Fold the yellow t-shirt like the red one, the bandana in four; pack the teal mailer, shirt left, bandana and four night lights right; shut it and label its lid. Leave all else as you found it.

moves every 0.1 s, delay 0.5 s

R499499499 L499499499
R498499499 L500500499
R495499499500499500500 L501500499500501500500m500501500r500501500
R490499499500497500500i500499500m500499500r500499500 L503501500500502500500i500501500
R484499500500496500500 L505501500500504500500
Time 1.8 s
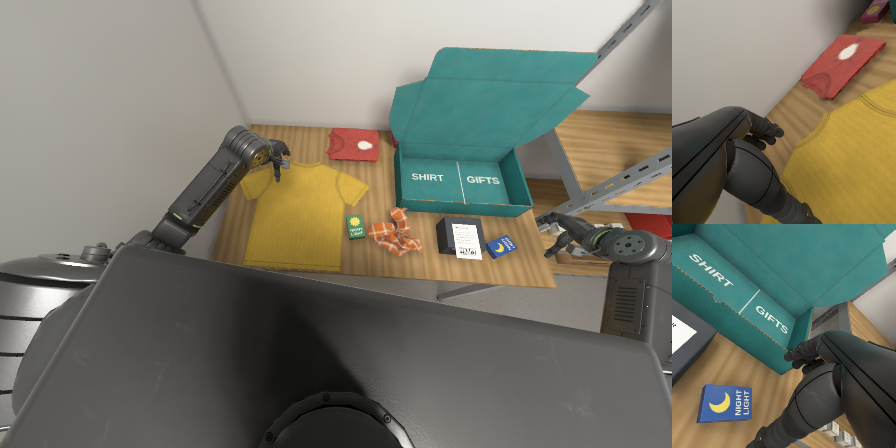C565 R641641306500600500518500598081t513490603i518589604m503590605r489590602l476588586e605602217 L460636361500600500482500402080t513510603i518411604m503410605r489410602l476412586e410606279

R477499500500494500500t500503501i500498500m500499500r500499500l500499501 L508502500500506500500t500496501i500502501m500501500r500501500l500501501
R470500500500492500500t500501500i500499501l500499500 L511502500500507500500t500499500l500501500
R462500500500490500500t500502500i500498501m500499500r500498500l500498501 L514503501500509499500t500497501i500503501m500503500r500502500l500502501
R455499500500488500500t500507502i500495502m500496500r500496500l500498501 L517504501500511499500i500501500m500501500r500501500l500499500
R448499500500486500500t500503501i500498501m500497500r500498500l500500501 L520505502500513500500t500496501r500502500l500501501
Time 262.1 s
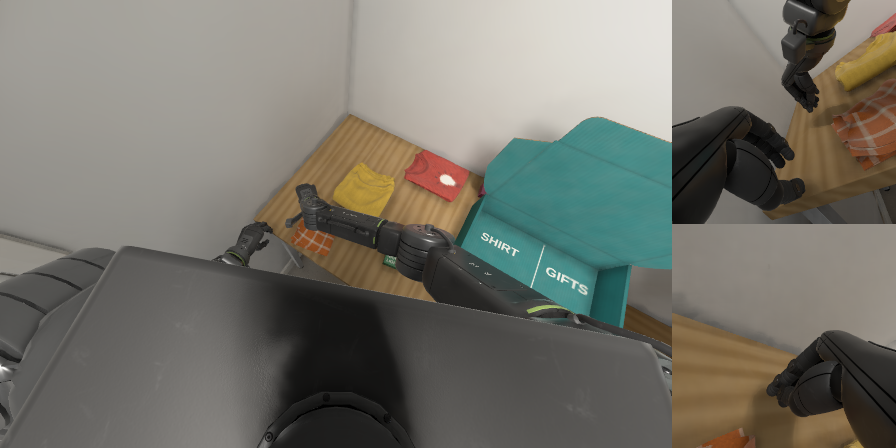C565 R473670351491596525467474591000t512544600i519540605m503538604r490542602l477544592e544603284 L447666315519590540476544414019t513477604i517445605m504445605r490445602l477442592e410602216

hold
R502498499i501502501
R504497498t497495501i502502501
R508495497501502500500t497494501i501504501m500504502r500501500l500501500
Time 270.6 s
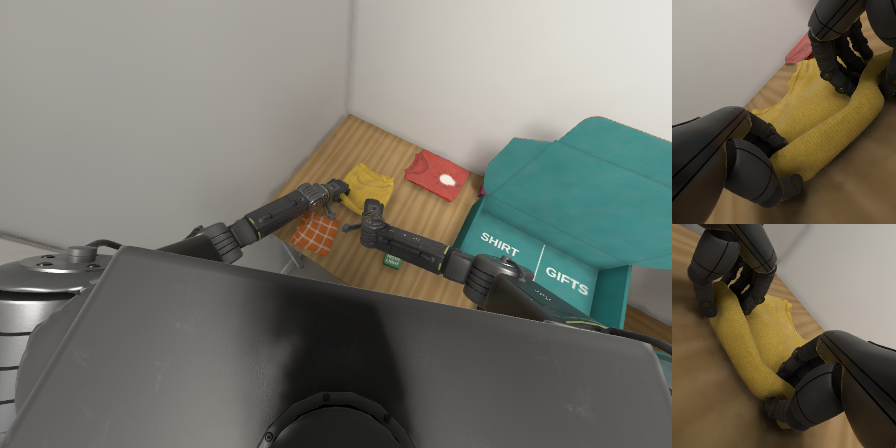C565 R529680344504597524517476596014t513527604i518553605m504554604r489551603l477551592e578609270 L507680360517597518433524430015t513474604i518446605m503445605r489449602l477448592e436613287

R501501501t500505499i500498500m500499500r500499500l500499500 Lt500494499i500503499m500501500r500501500l500501500
Rt500511497i500495499m500498500r500498500 L501502501t501487496i500506498m500503499
R500501501t501517494i499492497m500497498r500497500 L501502501t502480493i499510497m500505499r500503500
R500501501t502519493i499490497m500495499 L501501501
R500502501l500499500 L501501500
R501501501m500496499 L501502500t501484494i500510497m500504499r500502500l500501500
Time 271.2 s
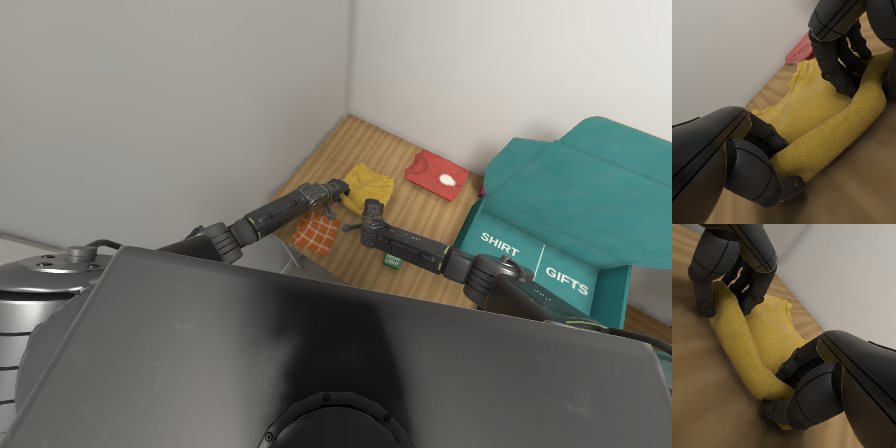C565 R529680344504597524517476596015t513526604i518553605m504553605r489552602l477554592e578609270 L507680360517597518433524430015t513474604i518447605m503446605r489448602l477447592e436613287

R501501501i500490497m500495499r500497500l500498500 L501502501m501505499l500502500
R501501501t502516493m500495498
Ri500490496 Lt501483493i500510497r500502499
Ri499489496m500495498r501497499 L500501500m500505498
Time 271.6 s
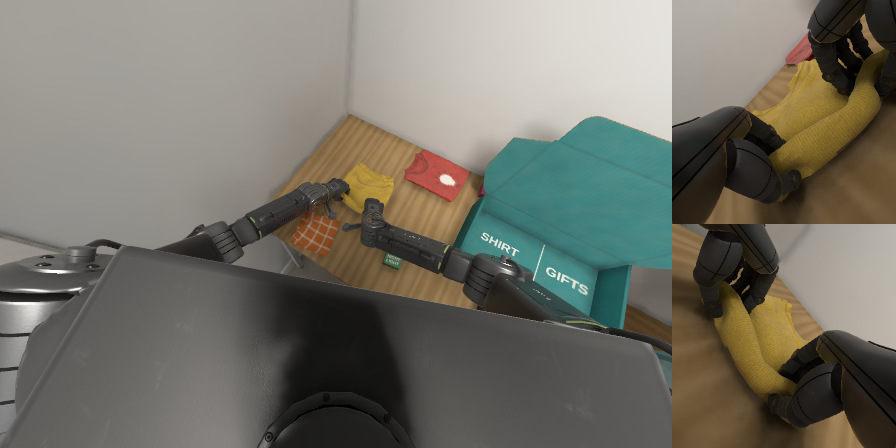C565 R529680345504597524516476596007t513533603i517551605m504552605r489550602l477550592e578609270 L507680360517597518433525430008t514469603i517448605m503448605r489450602l477449592e437613288

hold
L500502499l500501500
Lr501502500
Li499510497
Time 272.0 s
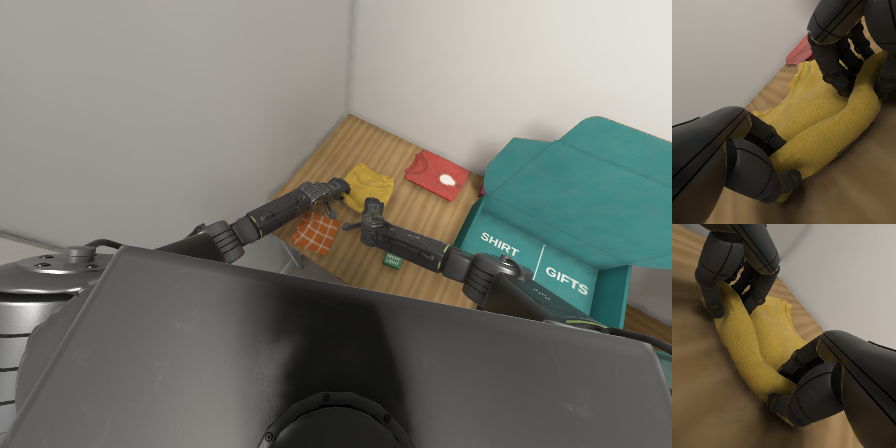C565 R529680345504597524516476596006t513532603i518551605m503551605r489549603l477548592e578609271 L508680361517597518433525430007t514469603i518449605m504449605r489451603l477451592e437613289

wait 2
Li500511496
R501501500 L500501500
R501500500 Lt501482493
R501498501 L500499500
R502496501 L501496500500500500500
R502492501501500500500 L501493500500500499500r500502499
R502489501l500499500 L501490500
R503485502502500499500 L501486500501500499500
R503482502 L501482500501500499500
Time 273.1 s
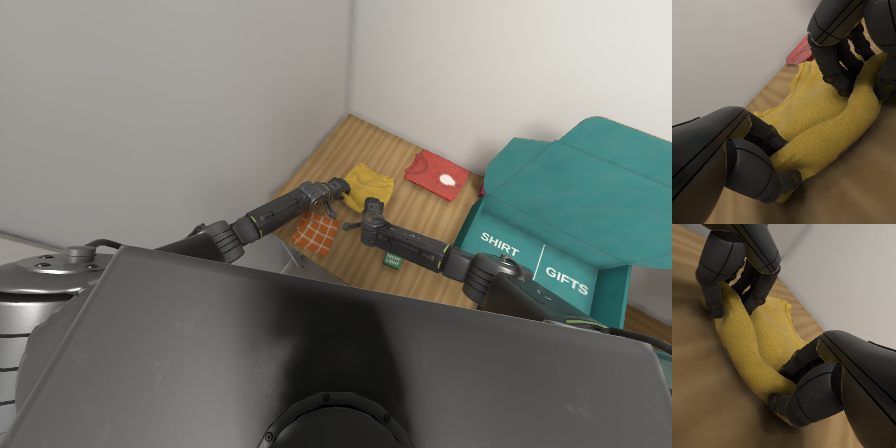C565 R529680345504597524516476596006t513532603i517551605m503551604r490549603l477548592e578609271 L508679361517597518433524430007t514469603i518449605m503449604r490452603l477452592e437612288

R503479502502501499500 L501479500502500499500
R503476502502501500500 L501476501502501498500r500502500
R504474502502500500500 L500475501502501498500
R504473502503500500500t502516493e512491504 L500474501502501498500
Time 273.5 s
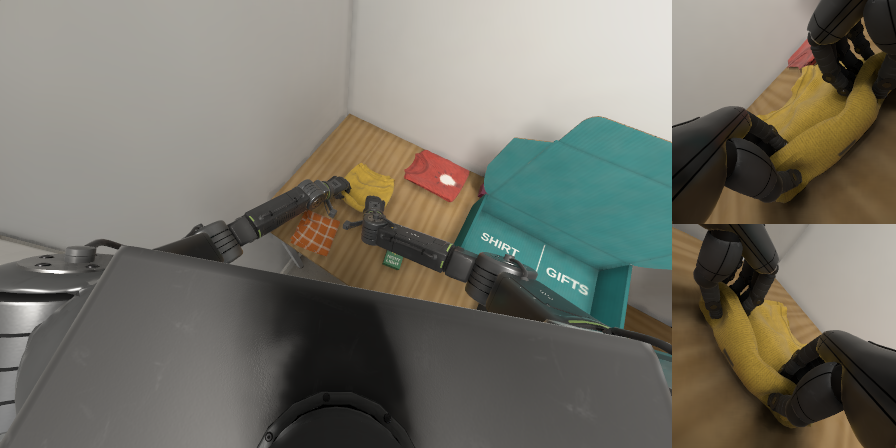C565 R530677345504597525516475595006t513533603i517551605m503551604r490548603l477548592e579609270 L508677361518597518433525430006t514468604i518449605m503449604r490452602l477452592e436612288

R503473502 L501473500
R503473500503500499500 L501473500502500498500
R502473500503500499500 L500473499502500498500
R501473498503499499500 L500473498502499498500
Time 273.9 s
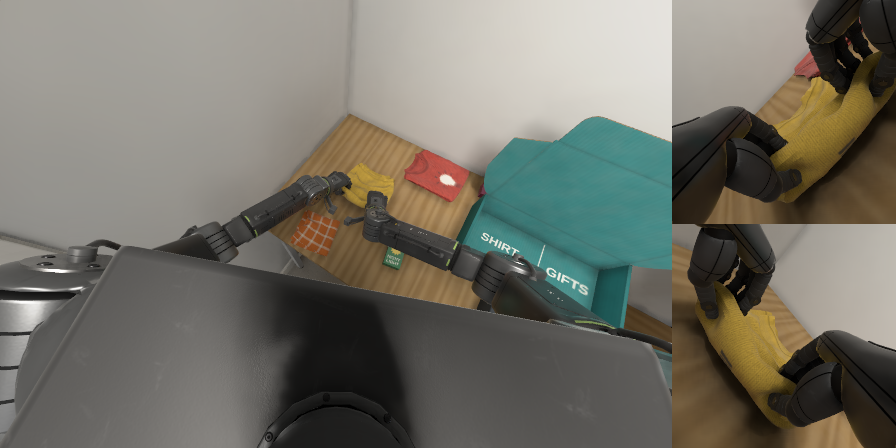C565 R531670346505596527517473595006t513533603i517551605m503551604r490548603l477547592e581607270 L508670361519596519433527431006t514468604i518449605m503449604r489452603l477452592e434612287

R501472498504498500500 L500472498503499497500m500505498
R501472498504498500500 L500472497503498497500
R502472498504498500500 L500471497503498497500
R501471498504498499500e511491503 L500471496503498497500
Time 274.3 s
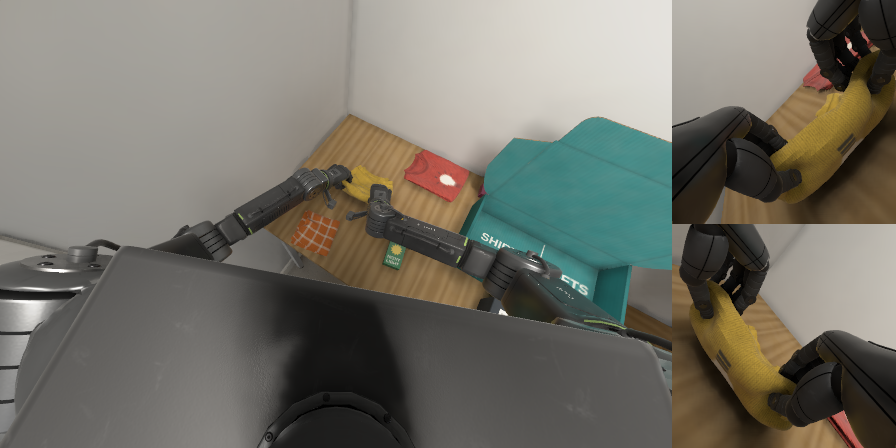C565 R532661347505595529516470594005t513533603i517551605m503551605r490548603l477547592e586605271 L508662362521595521433530432006t514468604i518449605m503449605r489452603l477452592e430611287

R501471498504497499500 L500472496503498497500
R501472498504497499500 L500472496503497497500
R501473497504497499500 L500472495503497498500
R502473497504498499500 L500473495503497498500
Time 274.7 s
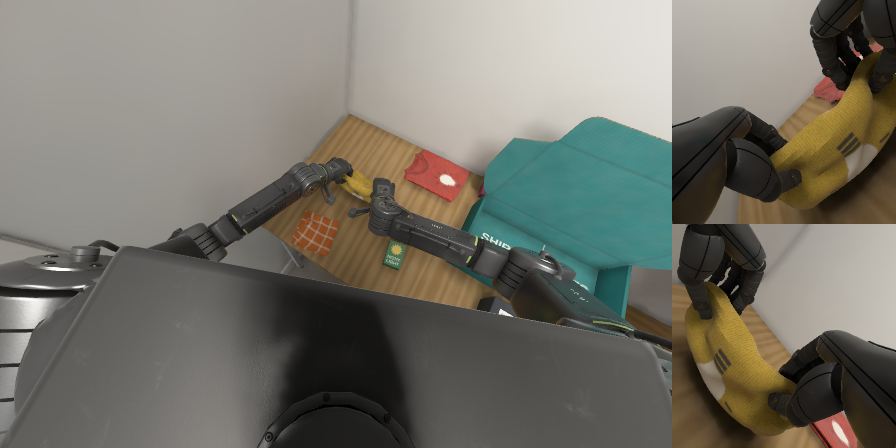C565 R532652347505594534515466593005t513533603i517551605m503551605r490548603l477547592e589603270 L508652361523594524435534432006t514468604i518449605m503449605r489452603l477452592e428611285

R502473497504498500500 L500474494503498497500
R502474497504498500500 L500475494503498497500l500501500
R502475497504497500500e510490501 L500475493503497497500
R502477496504496500500e512489501 L500477492503496498500
